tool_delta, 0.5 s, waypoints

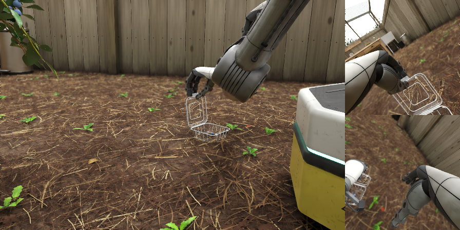R 300 61 1211, 0 100 0, -51 0 86, 104, tips 9 -10 133, 25 112 135, 7 113 135, -11 113 131. L 90 252 1198, -35 88 33, 64 48 -61, 6, tips 17 -39 134, 25 -61 135, 6 -62 135, -11 -62 132. Camera 407, 0 27 96, 100 -1 0

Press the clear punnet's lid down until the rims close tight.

R500500500500500500500 L500501499489500501501t500500500i500499500m500499500r500500500
